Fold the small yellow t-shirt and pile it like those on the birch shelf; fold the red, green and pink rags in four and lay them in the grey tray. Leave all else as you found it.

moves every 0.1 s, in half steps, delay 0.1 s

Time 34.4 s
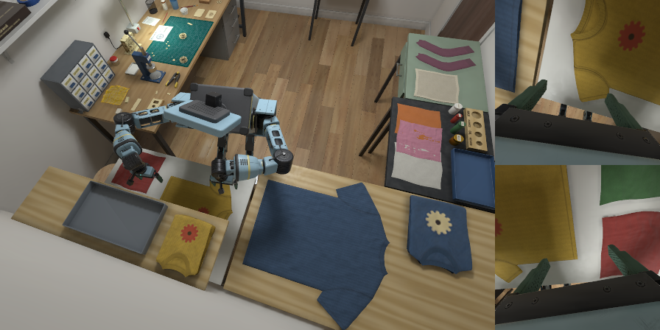C563 R345803381500600499402500518110e311764448 L448809370500600500401501517110e523767384

hold
L505492497
L511478491497500500500
L520458483496500502500
L528440477494500500500
L535428472493500502500
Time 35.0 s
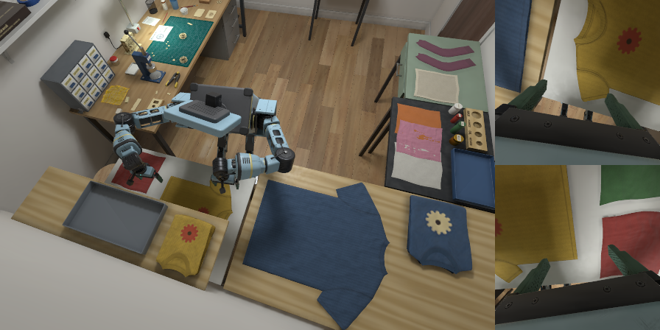C563 R345803381500600499402500518110e311764448 L453801367500600497401501517110e525764386

L541422469493500502500
L542420468492500501500e520462520
L540418466492500501500
L539418468490500502500
L541418469490500502500
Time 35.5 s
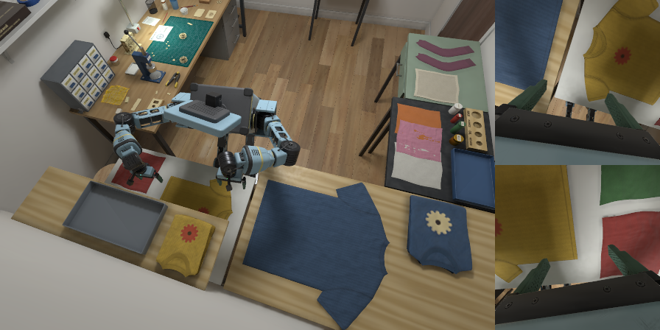C563 R345803381500600499402500518110e311764448 L463781360498600490401500517110e530757389

L542418468492500501500
L540420466492500501500
L538424469492502501500
L535430472492500501500e496462520
L527446478494500500500e496464520
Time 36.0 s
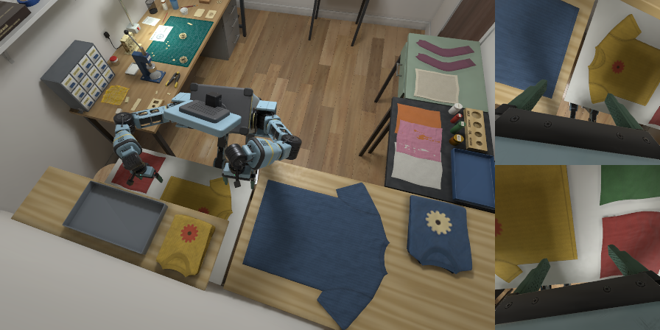C563 R345803381500600499402500518110e311764448 L474760352497598483402500518110e530749394

L518462486e495476514
L511480491497500500500e498486509
L504492496
hold
hold
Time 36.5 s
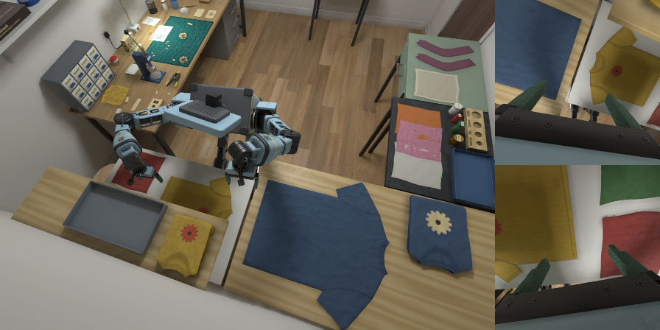C563 R345803381500600499402500518110e311764448 L477752349496598480402500518110e529743397

L499498499
L493486496496502502500
L484472491493504502500
L474452485487506502500
L465436480482506505500
L460426478479508506500
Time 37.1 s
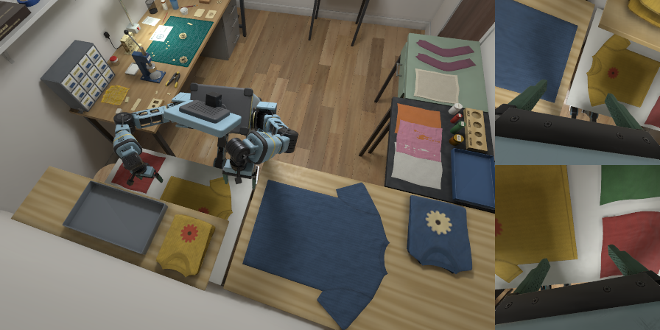C563 R345803381500600499402500518110e311764448 L473745346494596474402500521110e522739398

L456422477476508506500
L455418476476508506500
L456418474476508506500
L460424478478508504500e425474522
L466432481480508504500e421484521
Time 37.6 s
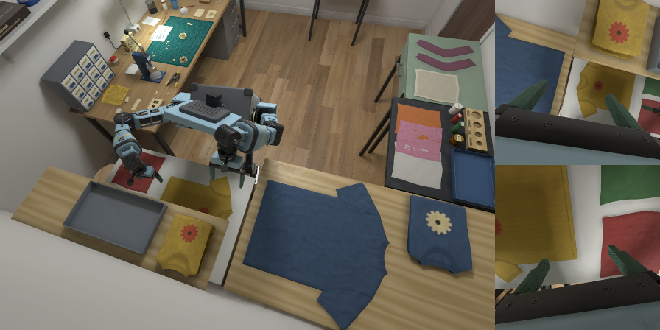C563 R345803381500600499402500518110e311764448 L463725341487590457404499528110e508731403

L475452483486506504500e427492519
L484470488490502502500e442496518
L493488493e469498510
Le492500503
L501498499499500501500
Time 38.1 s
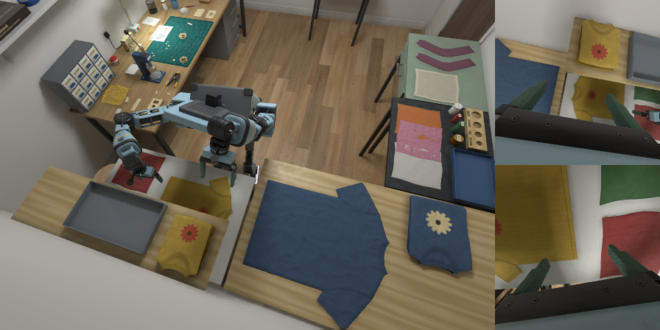C563 R345804381500600500402500518110e311764448 L456714338483584448405500532110e491728407

hold
hold
R501504501500496500500 L499514507503506497500
R503508505500490500493 L500528516507510495495
R506512505500482500500 L501544523508516494500
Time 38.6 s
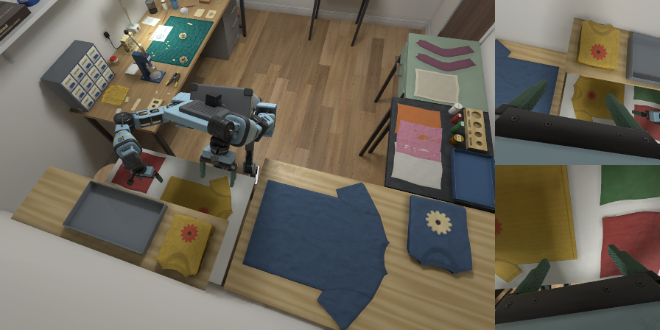C563 R345804381500600499401500516110e311765448 L456716339482584449406501535110e496731404

R506516508500476500493 L501556533511522491491e566538462
R509518511500474500500 L501568538514526491500e570532469
R511518512500472500495 L500574543515528489496e564532476
R511520512500472500500 L499578544516530488500e552534477
R508522512500472500495 L497580546516530488495e544538477
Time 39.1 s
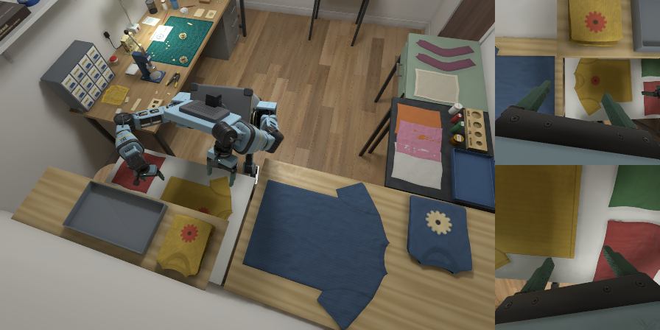C563 R347808383499600499400499496093e310767449 L457730347480590461415504552097e510739396

R508520512500472500500 L496578544518528489500e536536481
R509520511500470500494 L496578544518528489496e527538481
R509518511500470500500 L494578543515530489500e526536483
R508520512501472499495 L494578543515530489496e528526490
R509520511501472499500 L494578543516528488500e527516497
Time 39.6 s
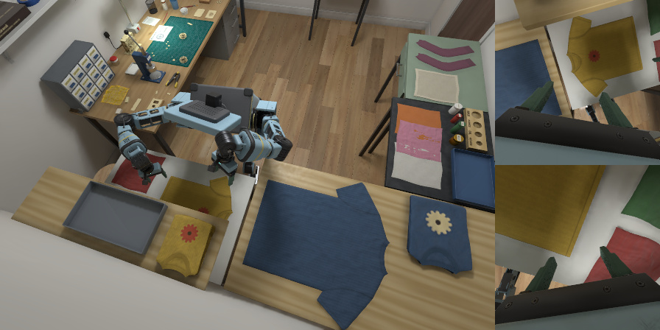C563 R350814387499600499406499466077e308770451 L455753359483596480434503575083e521750391

R511520512500472500495 L494580543515528489494e522518496
R511520512500472500500 L494582540511530491500e519528490
R508520512500470500494 L494582540507532493494
R508520512500472500500 L490580539504532493500
R509520511500472500495 L487582539501532493494
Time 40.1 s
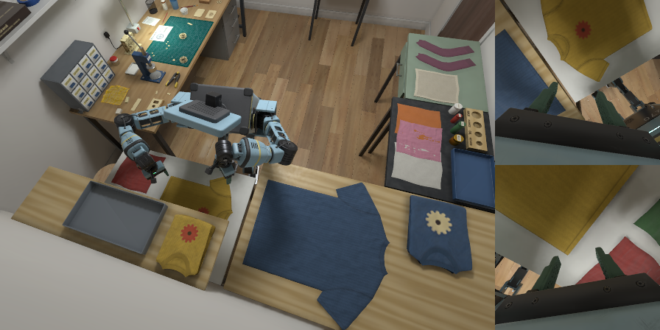C563 R352820390500600500419500442066e307772452 L453775370488599494458501591072e526758388

R509520511500472500500 L487582539500532494500
R511520512500470500495 L486584541501532496493e505538488
R509520511500472500500 L484584539502532494500
R508520512500472500495 L481586539502532494494
R508520512500472500500 L478586540501532496500
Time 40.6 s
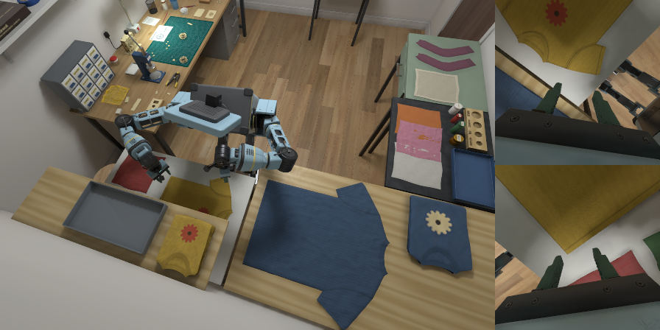C563 R355825393500600500437499423051e306775453 L449798381493600497487502599053e525769384

R511520512501472499494e499504501 L478588540500532494494
R509520511501472499500e500502500 L478588540500532494500
R509520511500472500496e497506503 L477588538501532496495
R509518511500474500500e497506503 L478582537501530496500
R508514509500476500500 L481572531501526496500
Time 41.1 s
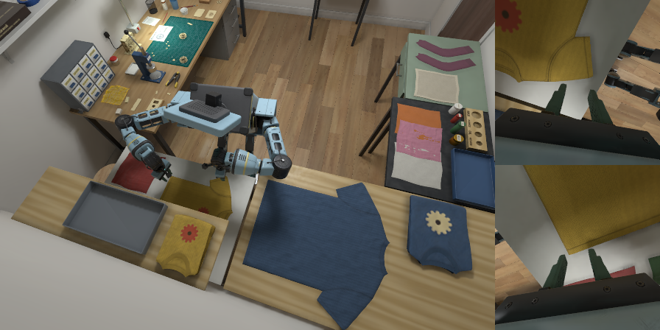C563 R357831396500600500459500409041e306777453 L443822391497600499517501599042e518781381

R505510507500482500500 L486552522501518496500
R503508505500490500500 L490534515500512497500
R501504501 L495516509e493502499
R500502500500498500500 Le500496500
R500500500 L501500499
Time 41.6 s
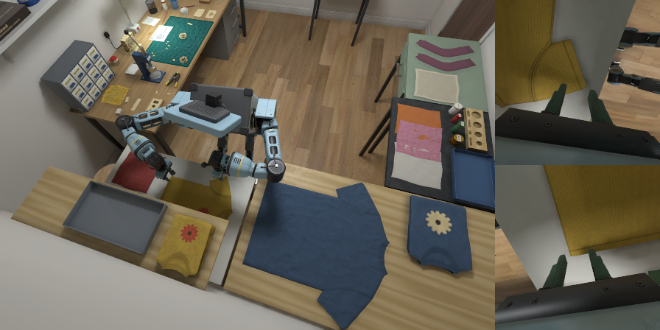C563 R358833397500600500470500405041e306777454 L440833396500600499530501596042e514784380

hold
hold
hold
R499522499 L499522499
R497542497 L498542496
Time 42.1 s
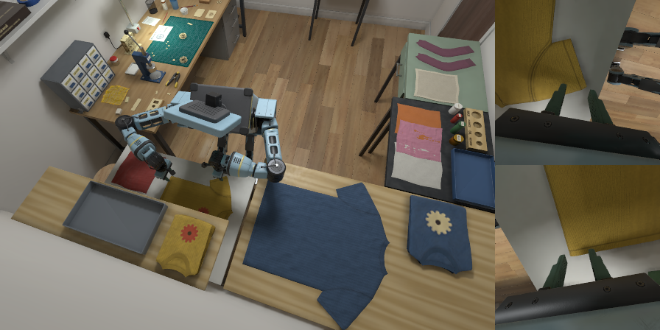C563 R358834397500600500471500404041e305778454 L440834395500600499529501596042e515785380

R496550496 L498548493
R496540496 L500540494
R499522499 L500522497
R500508500 L500508500
hold
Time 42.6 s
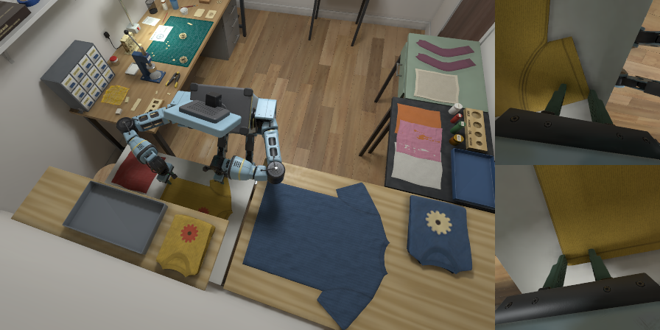C563 R357843396500600500471500404041e305782453 L439843394500600500529500596042e515790380

hold
R500502500 L500502500
R500504500 L500504500
R500504500 L500504500
hold
R500500500500500500497 L500500500500500500497
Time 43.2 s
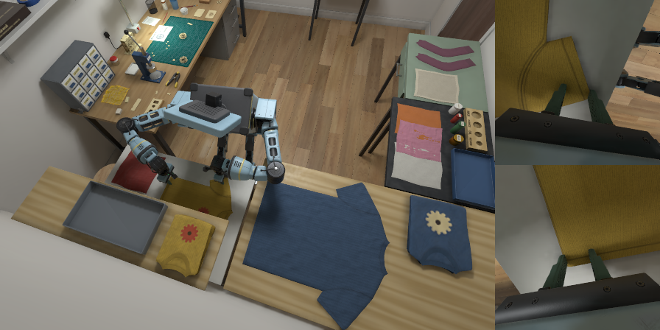C563 R357843397500600500471500404041e305782453 L439843394500600500529500596042e515791380

hold
hold
hold
R500502500 L500502500
R500506500 L500506500
hold
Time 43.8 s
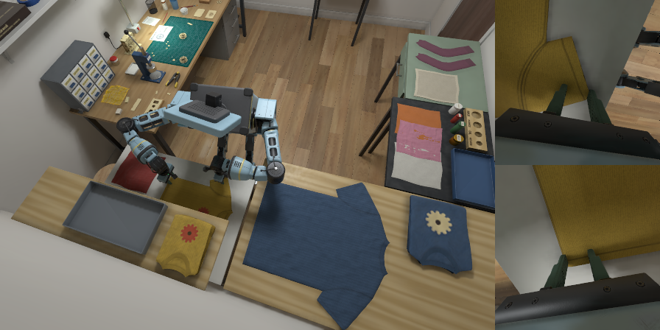C563 R357844397500600500471500404038e305782453 L439844394500600499529500596039e515791380

hold
hold
R500502500500500500497 L500502500500500500496
hold
hold
hold
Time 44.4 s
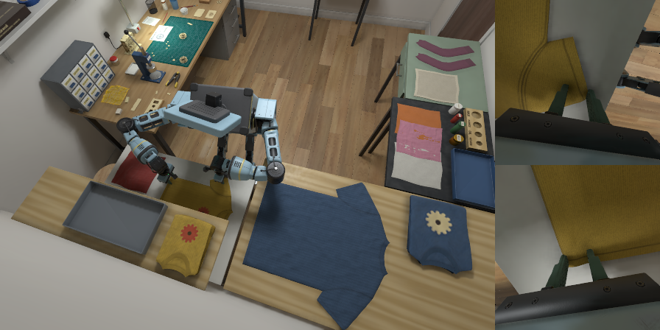C563 R357844396500600500471500404035e305782453 L439844394500600499529501596035e515791380

hold
hold
R500502500500500500497
R500502500500500500509
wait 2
R500502500501500499496 L500502500501500499495
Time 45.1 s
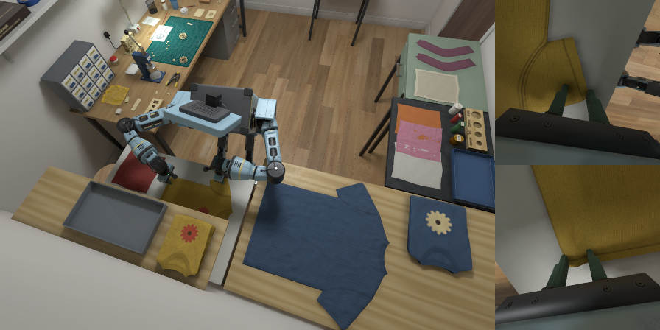C563 R357844397500600500471499404034e305782453 L439844394500600499529501596035e515791380

hold
hold
R500502500500500500497
hold
hold
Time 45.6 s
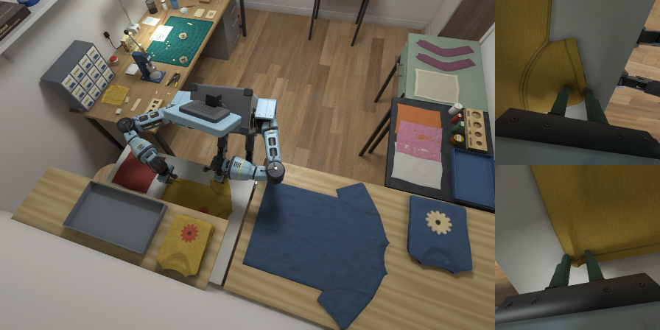C563 R357844396500600500471500404028e305782453 L439844394501600500529500596030e515791380

R500502500500500500497 L500502500501500501495
hold
hold
hold
R500502500501500501495 L500502500500500500495
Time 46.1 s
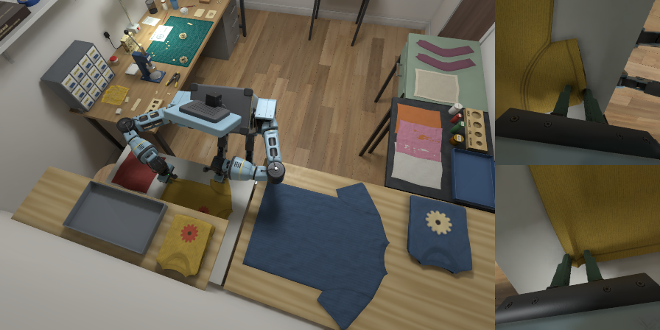C563 R357844396500600499471500404025e305782453 L439844394500600500529500596025e515791380

hold
hold
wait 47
R500502500500500500495 L500502500500502500495
hold
hold
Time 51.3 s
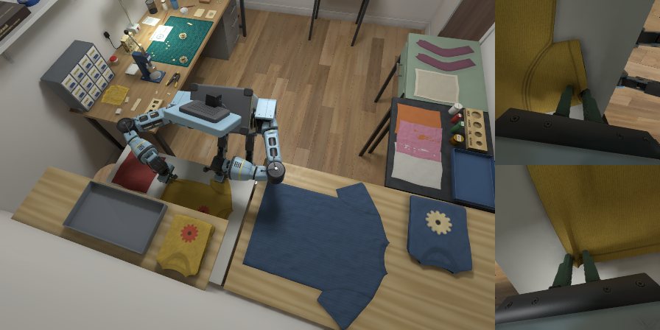C563 R357844396500600500471500404018e305782453 L439844394500600500530500596020e515791380

L500502500500500500497
hold
hold
R500502500501500499495 L500502500500500500497
hold
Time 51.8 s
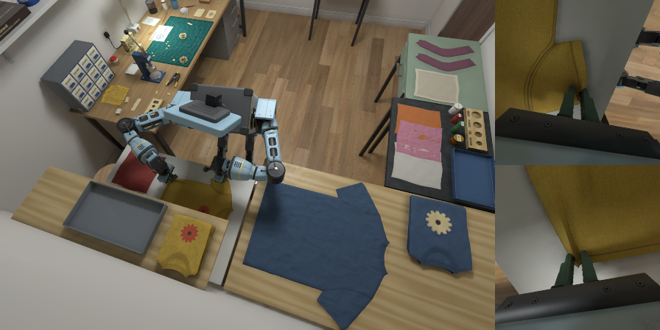C563 R357844397500600500471500404015e305782453 L439844394500600500530500595010e515791380

hold
hold
R500502500500500500497 L500502500500500500497
R500502500500500500497 L500502500500500500505
L500502500501500499495
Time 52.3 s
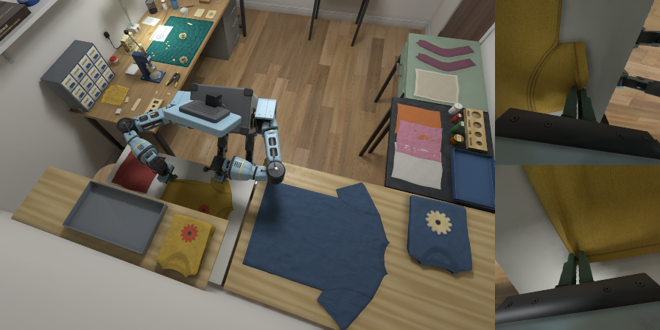C563 R357844397500600500471500404007e305782453 L439844394500600500530500595005e515791380

hold
L500502500500500500500
hold
hold
hold
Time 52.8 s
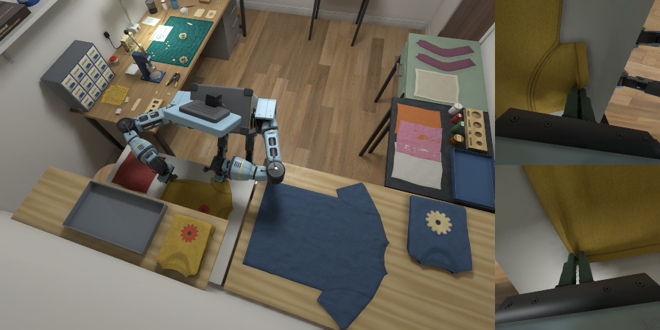C563 R357844397500600500471500404007e305782453 L439844394500600500530500596004e515791380

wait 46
R500496500499500499500 L501492499
R499492501 L498480496500500503500
R500484503498500496495 L497466492502500504500
R503480503498500493500 L496456489503500505500e510474501
R503480503497500492500 L495448485503500508500
R503482505497500492500e493492517 L493446481503500508500
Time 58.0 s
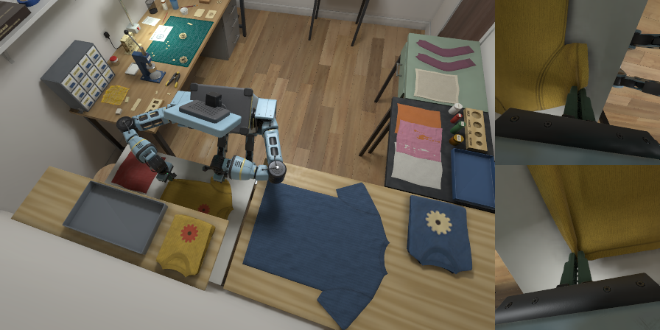C563 R358841397503600499471500404004e304782455 L439837392497600501530500596004e516788380

R502486507498500490500 L493448478502500507500
R503490505499500492500 L490452475502500507500
R503490505498500493500 L488454471502500510500
R503492505497500492500 L490454469502500510500
R502494507497500492500 L490460469502500507500
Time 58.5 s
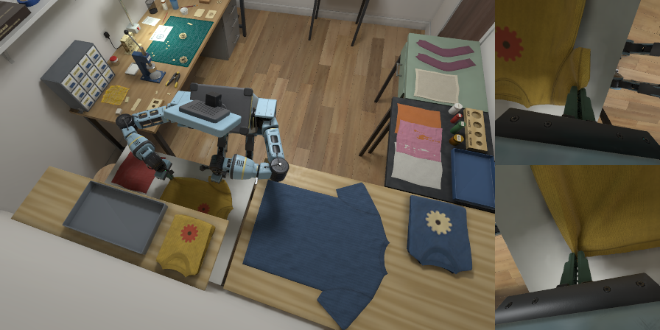C563 R358837399511599497471500404004e303781459 L437824386489599503530500595004e518783381

R502496507498500493500 L488466471502500507500
L491476476
R501500501500500497500 L495484485500500503500
L497492492
hold
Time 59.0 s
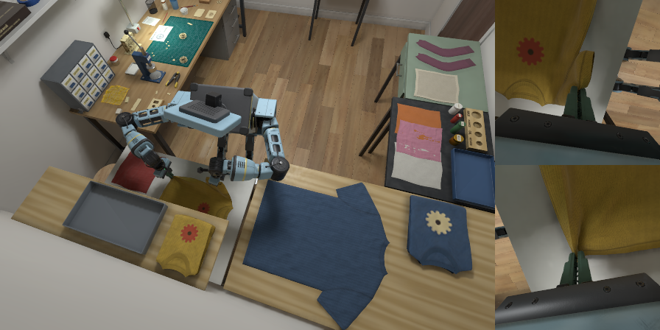C563 R359836400516599495470500404004e302782463 L435815379484599505530500595004e518780381

hold
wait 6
R500498500
R500494500 L500494500
R500484500e500504503 L500484500e497502500
R500472500e500500503 L499472501e493500502
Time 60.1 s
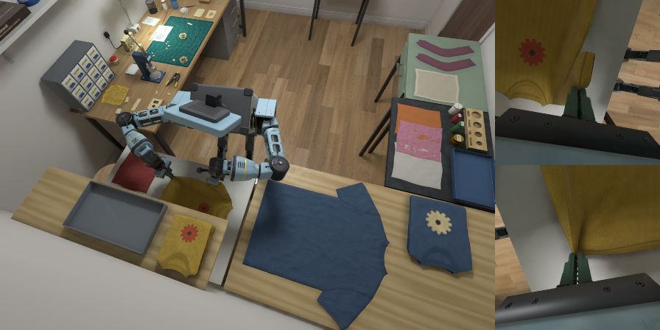C563 R359836400516599495470500404004e302782463 L434815379484599505530500595004e518780381

R500464500e500490503 L500464500e492490503
R500458500499500499500e501482501 L500458500e493480505
R500450500e501480501 L500450500e493476505
R500452500e503476500 L500450500e493472505
R500460500e503476500 L500458500e496472504
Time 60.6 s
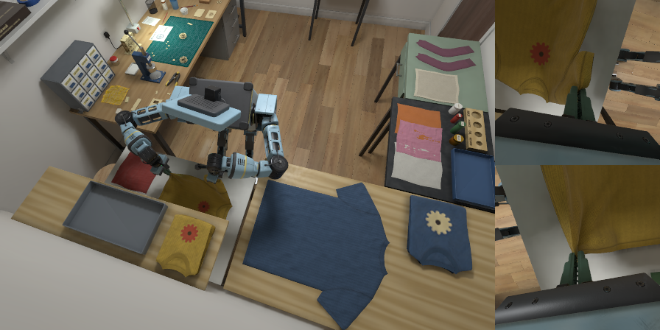C563 R359824400517598494470499404004e302777463 L434802379483599505530501595004e515775382

R500464500e503476500 L500464500e498472506
R500458500e503472500 L500458500499500501500e498468506
R500458500499500501500e503470500 L500458500e498468506
R500460500e503470500 L500462500e498468506
R500460500e503470500 L500460500e495468506
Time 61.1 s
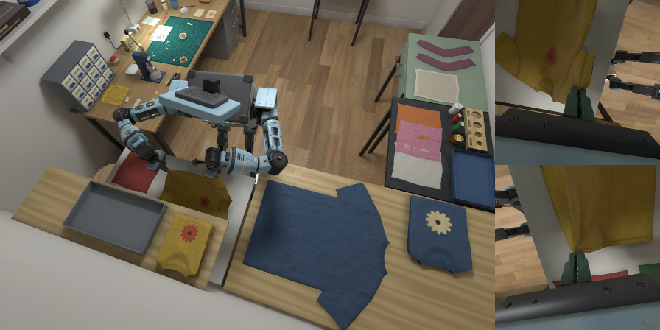C563 R359813400516598494470499404004e303770463 L434791379483598504530501596004e514766383

R500460500e504468501 L500458500e496466507
R500456500e504466501 L500456500e496462507
R500454500e504464501 L500454500e498458509
R500454500e503462503 L500454500e498458509
R500460500e504464504 L500458500e498462509
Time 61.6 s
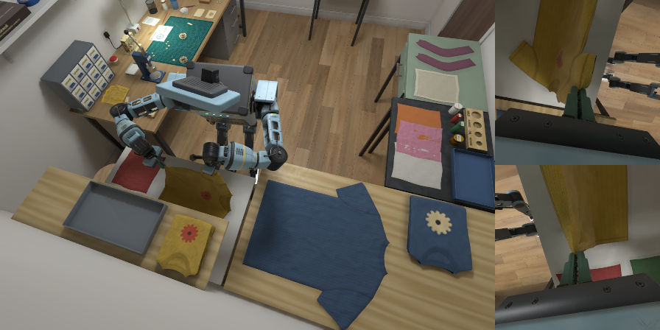C563 R359801400516598494470499404004e304760464 L434779379483598504530501595004e513756385

R500460500e504466504 L501460501e498462511
R500454500e506462505 L500454500e497458513
R500454500e506460505 L499454501497500500500e498456514
R500460500e507464507 L499460501e498458514
R499462501e507466507 L500462500500500500500e498462517
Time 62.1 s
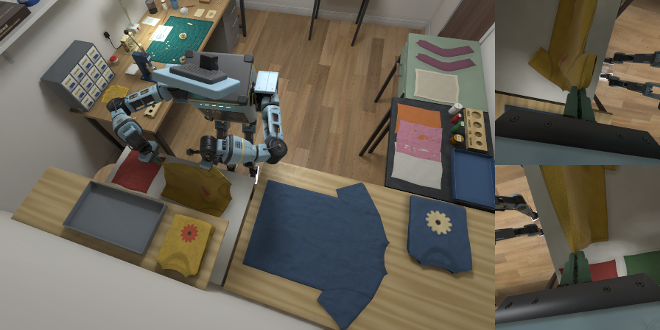C563 R359790400516598493471499404004e306752464 L434768380483599503530502595004e513747388

R501462501e510468506 L500462500e497464519
R501468501e512470508 L500468500e497466521
R500480500e513474509 L500480500501500499500e497470524
Re512490505 L500494500503500500500e497488519
R500504500503500500500 L500504497e496506507
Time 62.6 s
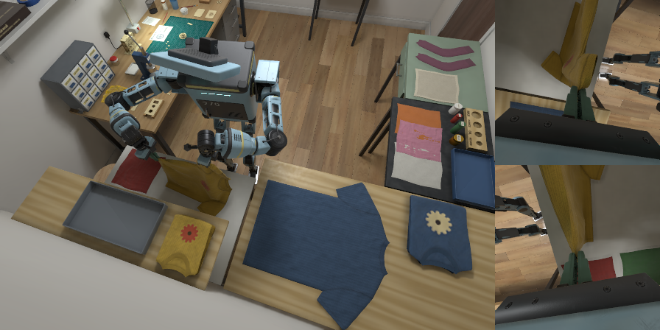C563 R359780400516598494471499404004e309743467 L434759380484599504530501595004e512737394

hold
R500496500 L500496500500500500500
hold
hold
hold
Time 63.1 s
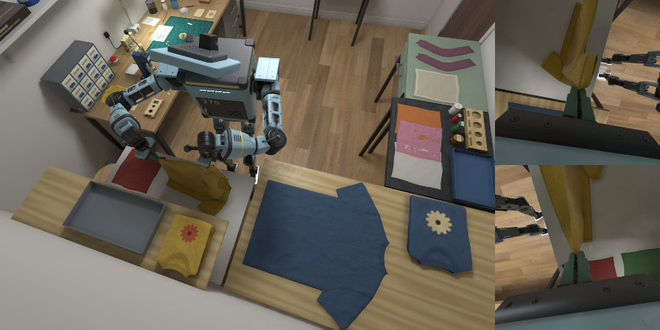C563 R359782400516599495470500404004e309744466 L434760379483598505530500596004e511738394

hold
hold
R500498500
hold
hold
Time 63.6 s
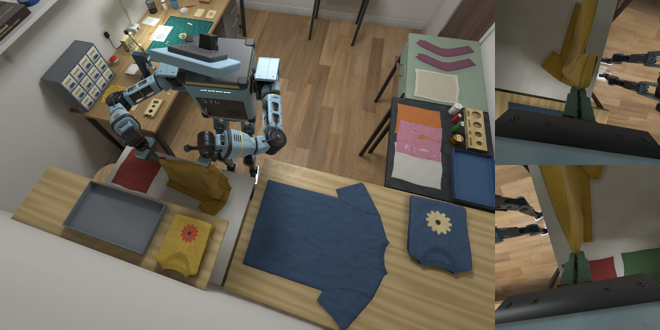C563 R359782400516599495470500404004e309744466 L434760379483598505530500596004e511738394

hold
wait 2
R500494503494502500500 L501492501496498502500
R503488505487502502500 L500486503489498504500e518482500
R504480511480504504500 L502480507481496507500e528470501
R504474514475506507500 L502474510475494510500e533474502
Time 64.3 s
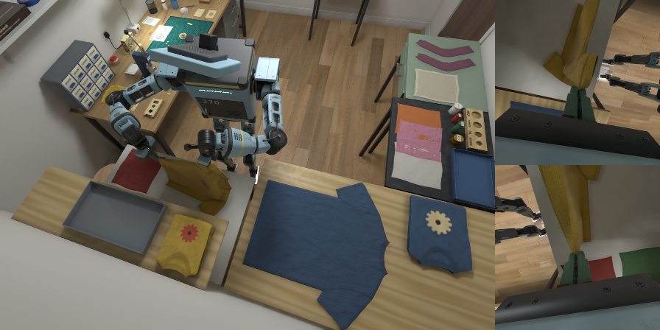C563 R359781400516598490470496405004e308744468 L434759380482598501529504596004e513737394

R504470514469506508500 L504470511471494512500
R505470512469506508500 L504468511471494512500
R505468515469506508500 L502466510470494513500
R505468515469506508500 L502466510470494513500
R504470514469506508500 L503468508472494510500
